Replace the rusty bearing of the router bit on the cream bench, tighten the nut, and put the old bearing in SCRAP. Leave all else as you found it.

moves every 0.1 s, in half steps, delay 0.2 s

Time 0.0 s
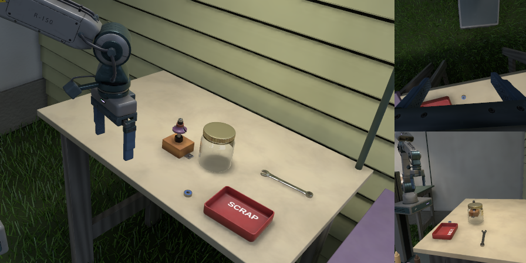C531 R466628431500600499435500576110e382544421

hold
B503500500
B512500501
B525500502
B537500503
B547500503
B555500504
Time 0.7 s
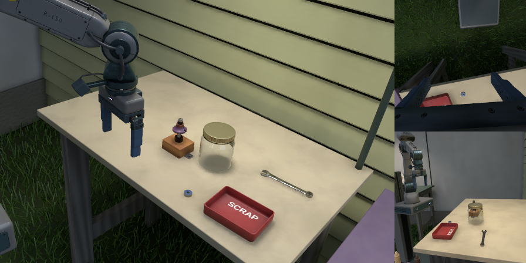C531 R473628437500600499435500576110e389544428

B560500504
B563500505
B564500505
B563500505
B559500504
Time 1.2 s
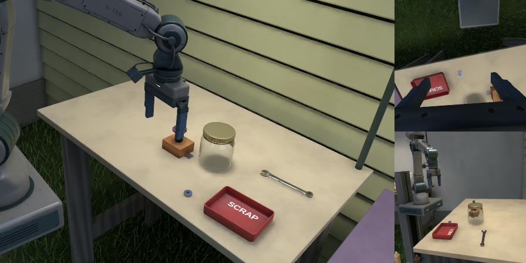C531 R497628460500600499434500575110e413544450

B553500503
B544500503
B533500502
B522500502
B510500501
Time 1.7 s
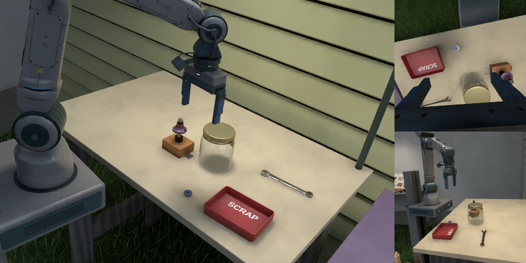C531 R517628480500600499433500574110e433544468

hold
hold
hold
hold
hold
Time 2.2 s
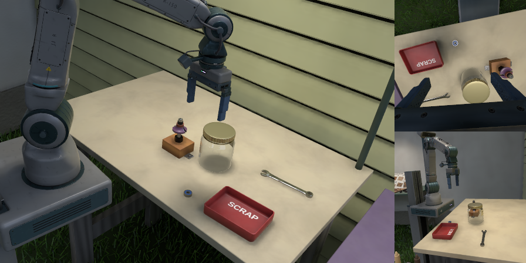C531 R519628482500600499432500574110e435544470

hold
R526500506500510500460 B500500500
R556500514502522501460
R583502518502532501460
R599502521500538500464
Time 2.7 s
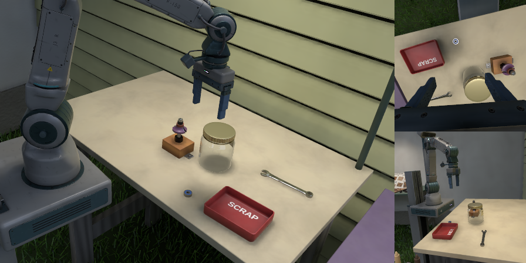C531 R524628483500600500439500579070e441546471

R606504525500540500500
R606508525500540500500
R605516522501542498500
R603524521501542498500
R600538522500542500500
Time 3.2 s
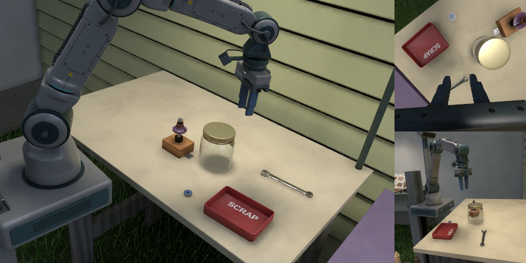C531 R552630489499600500472500596034e467557476

R594552521500542500500
R584566519501542498500
R573576515501542498500
R560588514501540498500
R548598510501540498500
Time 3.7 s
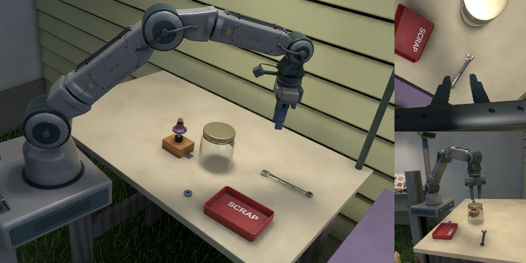C531 R577645494499600500512500599034e490578483

R534602508500542500500
R522604504500542500500
R514606503501542498500
R506602501499540497500
R502584501498530499500
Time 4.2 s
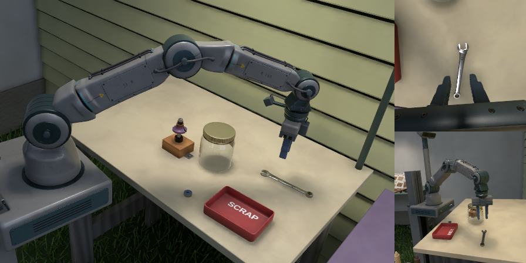C531 R585673496500600501550500587034e500595487

R502558501500518500500
R501530498500510500500
hold
hold
hold
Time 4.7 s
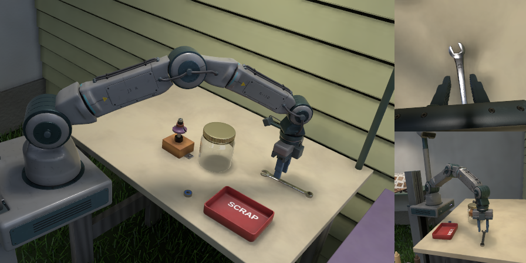C531 R586687496500600500564500577034e502600488

R498514504500498500494
R496530505
R496534503500498500500
R500526500
R500514500
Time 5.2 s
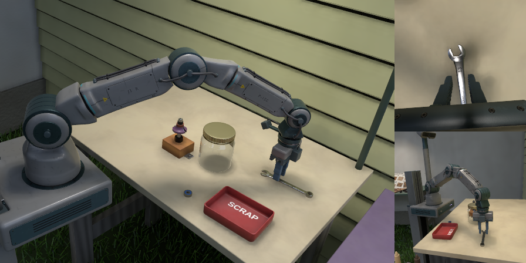C531 R585692496500600500562500578028e503602489

hold
R500500500500500500472
hold
hold
hold
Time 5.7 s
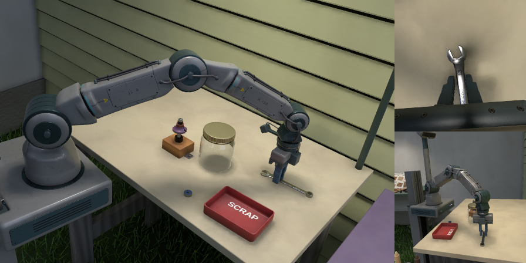C531 R585694496500600500562500578014e503603489

R500496500
R499474502500494500500
R496446503501486498500
R491418505501476498500
R485400508500470500500
R472396517499466502500
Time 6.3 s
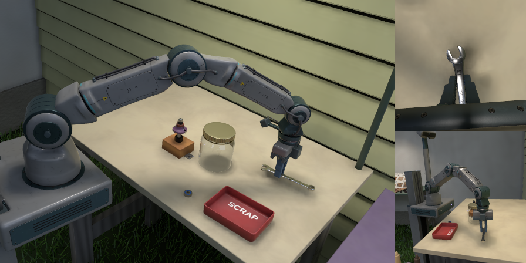C531 R584683497501600500554500584014e501597488

R459402525499466502500
R445412531500466500500
R434422539500466500500
R425438546500466500500
R417452551500466500500
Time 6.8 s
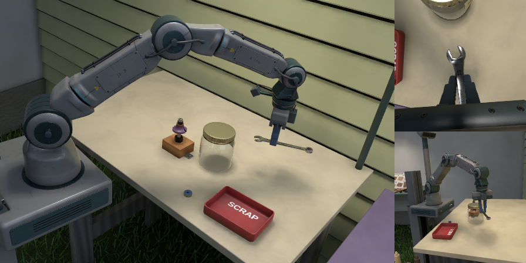C531 R572658504500600500524500597014e488577489

R412464553499466502500
R408474553499466502500
R407486555500466500500
R406492557500466500500
R407496555499466502500
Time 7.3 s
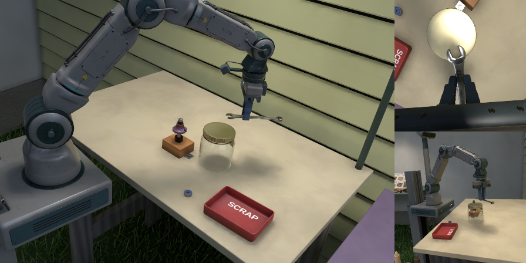C531 R548649519501600500492500600014e470562490

R406498557501466503500
R406500557502466501500
R409506554500466500500
R428534543500468500500
R450560529500472500500
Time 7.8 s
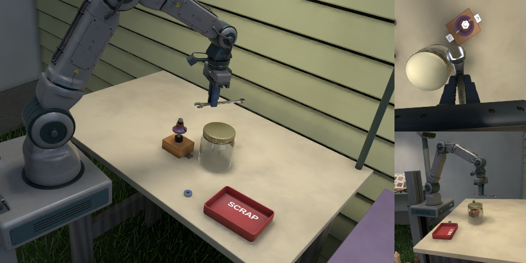C531 R523649534500600500460500592014e455554491

R475560515500480500500
R494544504500488500500
R500522500
hold
R500498500500500500500
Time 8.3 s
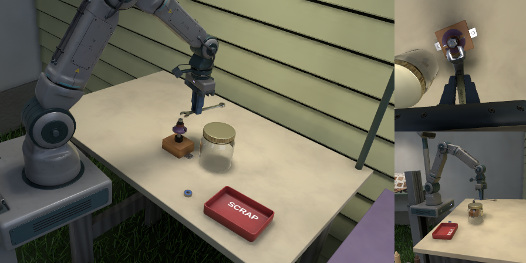C531 R516662539500600500445500584014e457555494

hold
R500502500
R500510500
R500516500500502500500
R497512496
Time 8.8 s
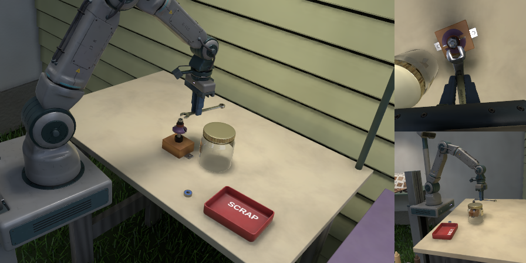C531 R516662539500600500445500584014e457556494

R492506489
R489500486
R488500488500498500500
R488500497500484500500
R489500508500470500500
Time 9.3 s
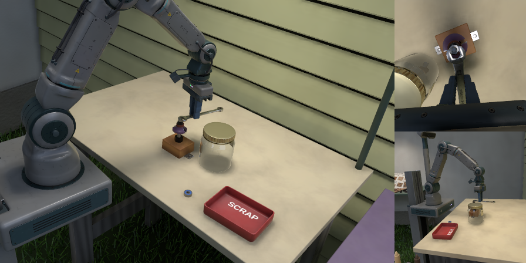C531 R514664536500600500446500584014e456555493

R488498510500464500500
R484498515500458500500
R480498519502454501500
R474498523501452503500
R472498522501454503500
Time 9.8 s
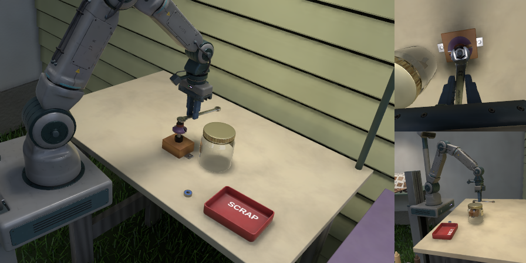C531 R513665537501600500425501566017e456554492

R470498521501454503500
R470498517501454503500
R479500507502460501500
R488500503502476501500
R496500500
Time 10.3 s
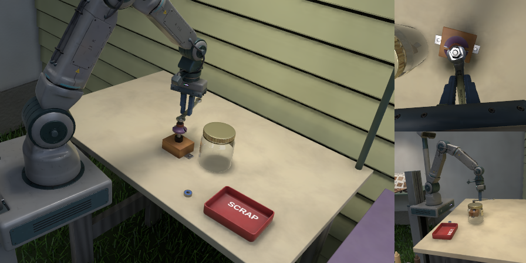C531 R507664541500600500406500533014e455554491

R499500497
hold
R500498500
R500498513
R501500530
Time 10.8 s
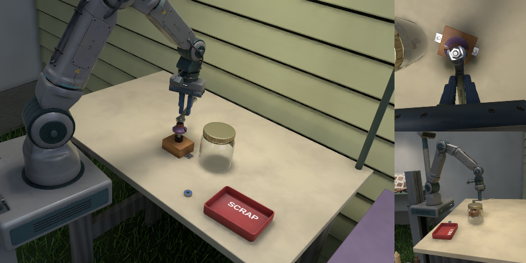C531 R506664541500600500404500529014e455554491

R497502552
R493502574
R487518587e527530546
R484540588
R491568565
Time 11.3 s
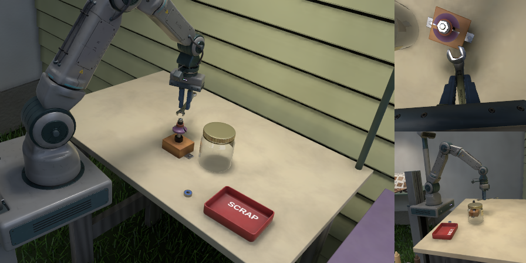C531 R505666556500600500404500530014e459559499

R494590539
R497598516
R498590504
R500564500
R501540498500500500516
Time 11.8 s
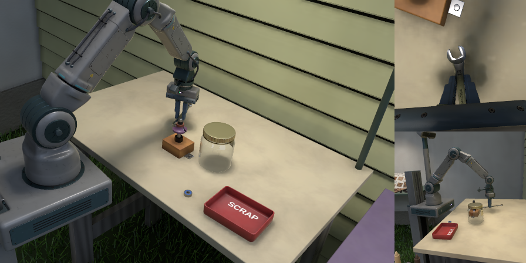C531 R504689566500600500404500530014e468570512

R501518498
hold
hold
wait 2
R504484497500504500496
R504458497500510500500
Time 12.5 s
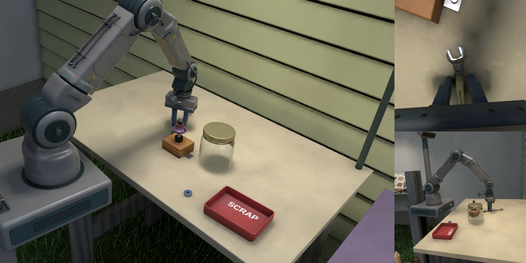C531 R503694567500600500404500529029e469573514

R499428497500520500500
R498410495500530500500
R500406487500534500500
R500410473500534500500
R499418455499534502500
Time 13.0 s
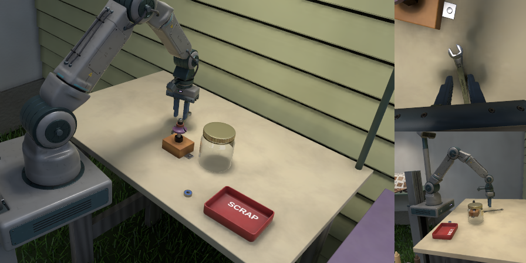C531 R504677565500600500411500546026e461564508

R501430438499534502500
R502448423500534500500
R501464411500534500500
R499480406499534502500
R501494407499532502500
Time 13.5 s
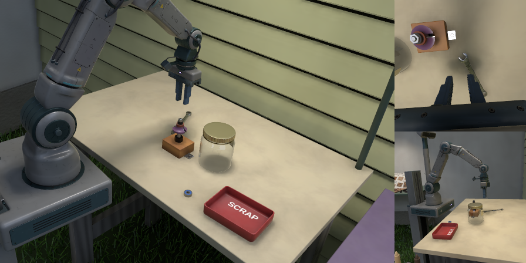C531 R504659550500600500431500572026e450553494

R503514421500530500500
R501530438500528500500
R501536465500518500500
R501530489
R500518500
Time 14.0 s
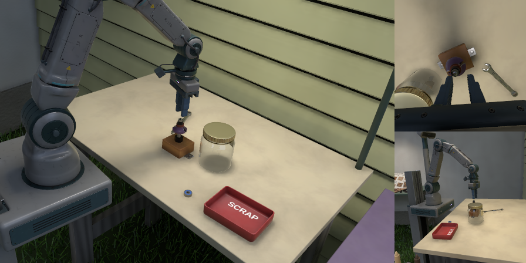C531 R504661529500600501454499589026e447550487

hold
hold
R500500500498500499474
hold
hold
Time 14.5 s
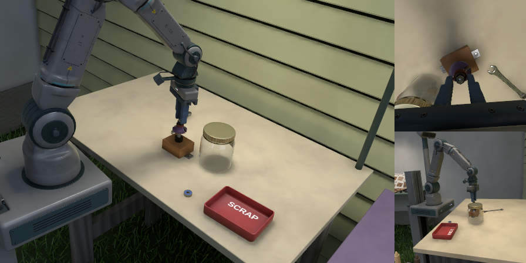C531 R504664528500600500455500589026e448550488

hold
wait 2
R500500500500454500500
R500500500500408500500
R500500500500392500500
R501500498500392500500
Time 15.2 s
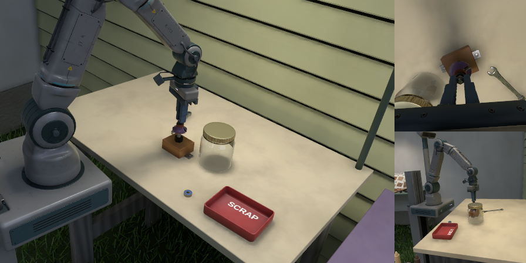C531 R504664528500600500435500576012e449550487

R501500498500392500500
R501500498500392500500
R501500498500392500500
R501500498500392500500
R501500498500392500500
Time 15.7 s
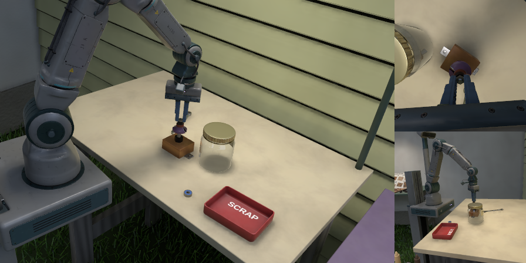C531 R503664528500600500401500484012e451550484

R501500498501392498500
R503500499501390498500
R503500499500390500500
R503500499500392500500
R503500499501392498500
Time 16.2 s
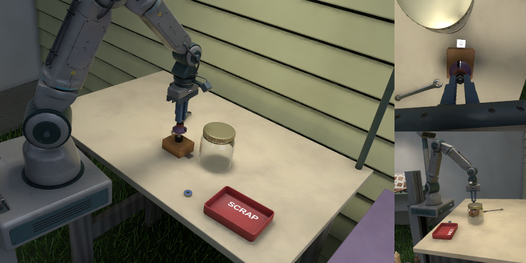C531 R503664528500600500463500407012e455551480

R503500499501392498500
R503500499501400498500e518506476
R502500501500436500500
hold
hold
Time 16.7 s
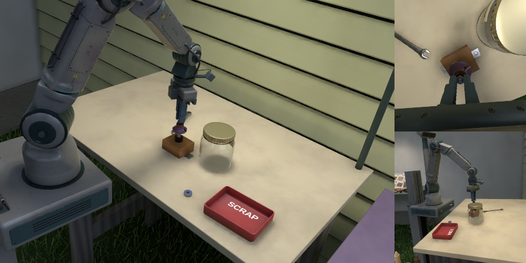C531 R503664528500600500554500416012e459552474

hold
R502500501501500498510
R502500501501500498509
hold
hold
